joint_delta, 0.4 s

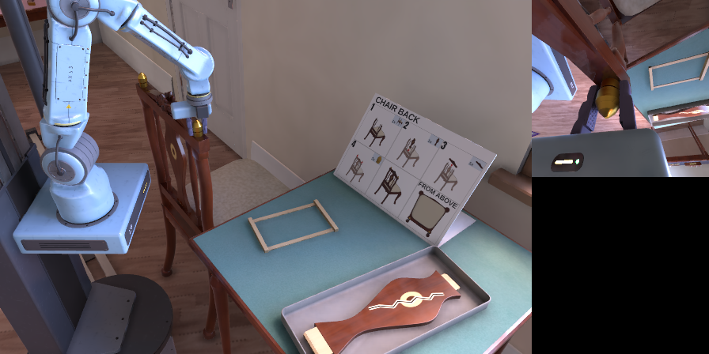R joints 1 10 28 127 -21 52 91, 382 146 979, -1 0 -100, 96 29 -1, 28. Torso joints 474. Base. Camera 572 -908 1645, -1 78 -62, 100 1 0

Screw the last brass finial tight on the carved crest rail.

R435488408508523499963472 B500500500
